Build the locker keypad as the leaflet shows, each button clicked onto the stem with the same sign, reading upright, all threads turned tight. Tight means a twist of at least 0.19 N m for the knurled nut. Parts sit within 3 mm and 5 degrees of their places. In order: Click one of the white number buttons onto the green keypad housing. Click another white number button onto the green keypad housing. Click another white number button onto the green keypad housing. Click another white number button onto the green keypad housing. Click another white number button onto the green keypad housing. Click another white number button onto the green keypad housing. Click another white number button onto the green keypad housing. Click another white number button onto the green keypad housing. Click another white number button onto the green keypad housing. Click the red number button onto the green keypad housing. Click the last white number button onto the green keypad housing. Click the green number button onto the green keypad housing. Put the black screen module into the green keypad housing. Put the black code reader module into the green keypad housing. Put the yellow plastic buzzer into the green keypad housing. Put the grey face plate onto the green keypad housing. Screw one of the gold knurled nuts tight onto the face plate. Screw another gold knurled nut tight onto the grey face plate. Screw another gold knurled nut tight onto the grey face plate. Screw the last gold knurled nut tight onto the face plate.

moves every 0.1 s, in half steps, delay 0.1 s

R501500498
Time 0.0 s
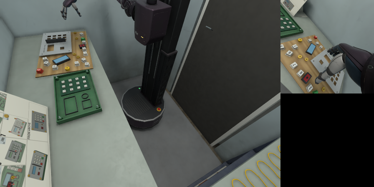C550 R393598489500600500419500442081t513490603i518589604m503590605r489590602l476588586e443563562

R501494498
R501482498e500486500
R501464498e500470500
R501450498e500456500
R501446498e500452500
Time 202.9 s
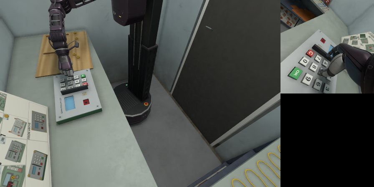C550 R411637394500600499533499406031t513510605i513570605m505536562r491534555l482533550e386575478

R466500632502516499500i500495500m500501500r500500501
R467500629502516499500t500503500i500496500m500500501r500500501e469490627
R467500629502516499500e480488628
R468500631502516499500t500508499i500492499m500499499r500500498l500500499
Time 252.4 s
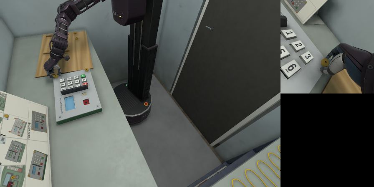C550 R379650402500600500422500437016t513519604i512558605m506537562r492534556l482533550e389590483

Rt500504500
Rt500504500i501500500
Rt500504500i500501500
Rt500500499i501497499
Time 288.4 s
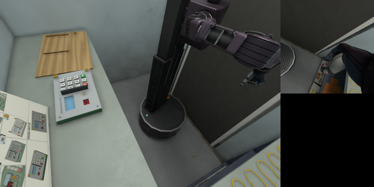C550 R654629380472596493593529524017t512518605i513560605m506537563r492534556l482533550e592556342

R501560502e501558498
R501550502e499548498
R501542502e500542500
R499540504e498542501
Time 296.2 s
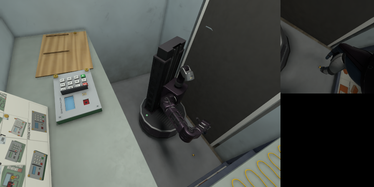C550 R654787380472596493593529524017t512518605i513560605m506537563r492534556l482533550e593715342

R498548501e500550500
R500544500e500546500
R500540500e498542501
R501538502e498542501
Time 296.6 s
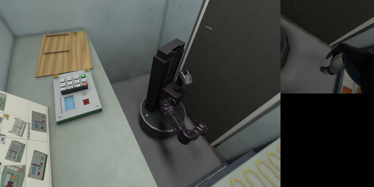C550 R654796380472596493593529524017t512518605i513560605m506537563r492534556l482533550e592724342

R501530502e498536501
R501522502e498526501
R500512500
hold
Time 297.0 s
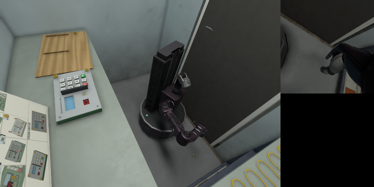C550 R654801380472596493593529524017t512518605i513560605m506537563r492534556l482533550e592729342

hold
hold
hold
R506520490493502496500t500495500i500506500
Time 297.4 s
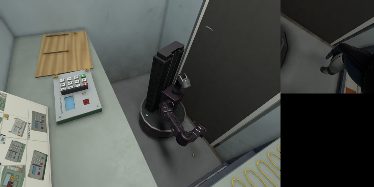C550 R654802380472596493593529524017t512518605i513560605m506537563r492534556l482533550e592730342

R514540475485504492500
R522568461475506486500
R530584450469508484500
R531596446464510481500
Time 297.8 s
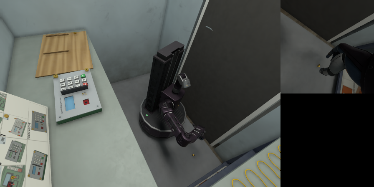C550 R657813373478596481595525517025t512514605i512566605m506537563r492534556l482533550e595736342

R531600446463510479500
R527598449463510479500
R526600453461510480500e523590516
R524600458461510478500e523596525
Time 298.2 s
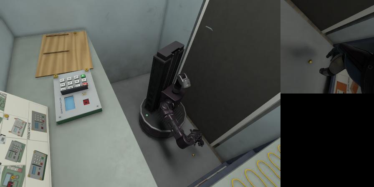C550 R663830363487592462598517507025t512513605i513566605m506537563r492534556l482533550e598748343

R521598463463508479500e521600531
R515590471466508481500e515594533
R511574480470506483500e513578534
R507554490478504487500
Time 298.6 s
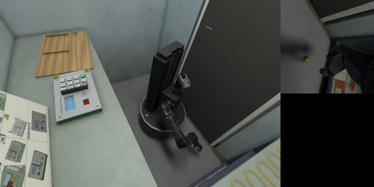C550 R667849355495580441600504498025t512513605i513566605m506537563r492534556l482533550e603770350

R504536493485504492500
R501518496
hold
hold
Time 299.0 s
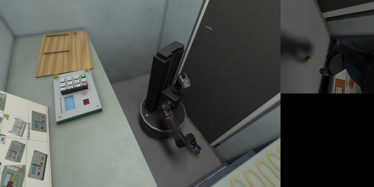C550 R667854354497577436600500496025t512513605i513566605m506537563r492534556l482533550e604775353

hold
hold
hold
R500500500
R499500498
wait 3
R502516499
R502536499500498500500
R500556500500496500500
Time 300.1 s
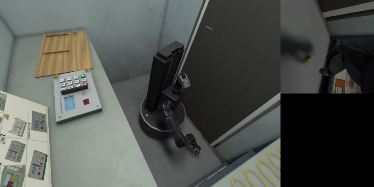C550 R668856354497577436600500496025t512513605i513566605m506537563r492534556l482533550e604777354

R500562500e491552527
R500558500
R500548500
R500534500498498499500
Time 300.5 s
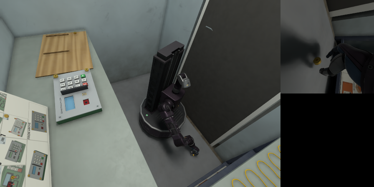C550 R668867354498577436600501497025t512513605i513566605m506537563r492534556l482533550e603786359

R500524500
R500514500
R500508500
hold
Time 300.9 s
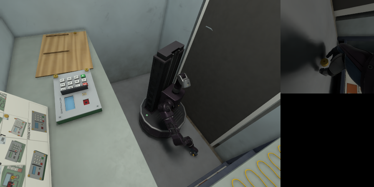C550 R668872354499576435600500498025t512513605i513566605m506537563r492534556l482533550e603788361

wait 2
Rt501507500i500495500
R500500500
Ri500495500
Rt500505500i500495500
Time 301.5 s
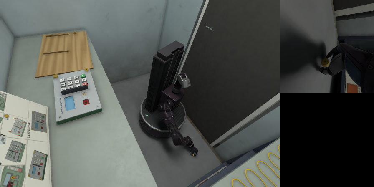C550 R668872354499576435600500498018t513519605i513562605m506537563r492534556l482533550e603789361

Rt500504500i500495500
Rt500504500i500495500
Rt500505500i500495500
Rt500500499i500499500
